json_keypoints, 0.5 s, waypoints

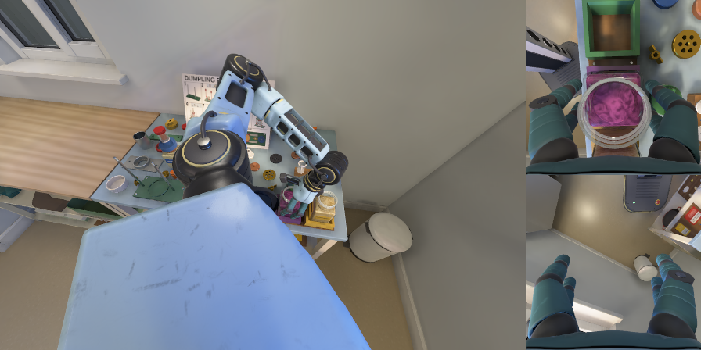R 343 -335 413, 0 0 -100, 0 100 0, 112, tips 19 -66 131, 19 66 131, -19 66 131, -19 -66 131. L 268 301 84, -29 19 -94, 54 84 0, 84, tips 19 50 131, 19 -50 131, -19 -50 131, -19 50 131. Base. Head 69 54. Camera 78 68 631, 21 55 -81, 93 -36 0
{"right": {"points": [342.4, -335.1, 532.9, 342.6, -401.0, 413.0, 342.5, -269.3, 412.9], "thumb": [18.6, -65.9, 131.1], "index": [18.6, 65.7, 131.2], "middle": [-18.6, 65.7, 131.2], "ring": [-18.6, -65.8, 131.2]}, "left": {"points": [302.5, 278.7, 196.3, 296.0, 344.7, 83.7, 240.2, 257.3, 83.4], "thumb": [18.7, 50.2, 130.7], "index": [18.6, -49.7, 131.3], "middle": [-18.6, -49.7, 131.3], "ring": [-18.6, 50.1, 131.3]}, "base": [0.0, 0.0, 0.000], "head": [1.206, 0.942]}

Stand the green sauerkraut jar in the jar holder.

{"right": {"points": [342.4, -335.0, 533.0, 342.6, -400.9, 413.0, 342.5, -269.2, 413.0], "thumb": [18.6, -65.8, 131.2], "ring": [-18.6, -65.7, 131.2]}, "left": {"points": [316.2, 281.3, 287.1, 318.7, 345.2, 173.2, 254.7, 264.4, 173.1], "thumb": [18.7, 49.9, 130.7], "index": [18.6, -49.3, 131.3], "middle": [-18.6, -50.4, 131.2], "ring": [-18.6, 49.9, 131.3]}, "base": [-0.1, 0.1, -0.001]}
